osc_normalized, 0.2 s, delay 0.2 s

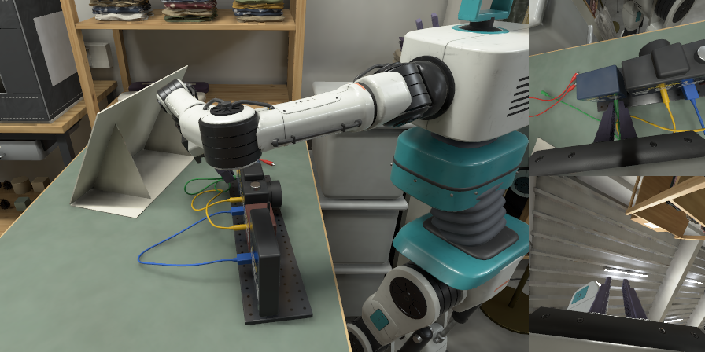R 285 -131 406, 16 36 92, 62 69 -38, 26. L 394 407 60, 1 -46 -89, -89 40 -21, 10. Base. Camera -362 783 549, 73 -47 -51, -54 -84 1

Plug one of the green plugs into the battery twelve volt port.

[0.000, 0.000, 0.000, 0.000, 0.000, 0.000, 0.60, 0.002, 0.000, -0.002, 0.000, 0.000, 0.000, 1.00, 0.000, 0.000, 0.000]
